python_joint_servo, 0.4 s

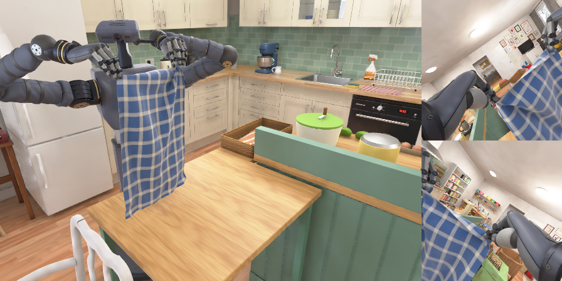R joints 124 63 -92 104 118 -35 -2, 543 -158 535, 42 51 -75, 52 54 66, 0, tips 15 51 123, 25 46 124, 2 52 127, -12 47 122, -27 49 109. L joints 116 31 -60 132 54 -113 83, 431 78 535, 67 -5 -74, -74 -1 -67, 0, tips 9 -51 121, 20 -41 122, 4 -56 128, -13 -47 121, -28 -49 109. Torso joints 750. Base. Camera 1395 -362 679, -78 48 -40, 53 85 -2
right.servo_j([2.163, 1.108, -1.601, 1.824, 2.055, -0.610, -0.037])
right.gripper.move(0.000)
right.move_thumb(0.015, 0.051, 0.123)
right.move_index(0.025, 0.046, 0.124)
right.move_middle(0.002, 0.052, 0.127)
right.move_ring(-0.012, 0.047, 0.122)
right.move_little(-0.027, 0.049, 0.109)
left.servo_j([2.028, 0.549, -1.053, 2.311, 0.939, -1.966, 1.448])
left.gripper.move(0.000)
left.move_thumb(0.009, -0.051, 0.121)
left.move_index(0.020, -0.041, 0.122)
left.move_middle(0.004, -0.056, 0.128)
left.move_ring(-0.013, -0.047, 0.121)
left.move_little(-0.028, -0.049, 0.109)
torso.move(0.750)
base.move(0.000, 0.000, 0.000)

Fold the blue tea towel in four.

right.servo_j([2.103, 1.090, -1.649, 1.840, 2.005, -0.563, -0.050])
right.move_thumb(0.018, 0.073, 0.112)
right.move_index(0.019, 0.035, 0.119)
right.move_middle(0.005, 0.042, 0.121)
right.move_ring(-0.012, 0.048, 0.122)
right.move_little(-0.028, 0.050, 0.109)
left.servo_j([2.004, 0.632, -1.180, 2.382, 0.922, -1.874, 1.532])
left.move_thumb(0.018, -0.072, 0.111)
left.move_index(0.019, -0.033, 0.117)
left.move_middle(0.005, -0.042, 0.121)
left.move_ring(-0.013, -0.047, 0.122)
left.move_little(-0.028, -0.050, 0.109)
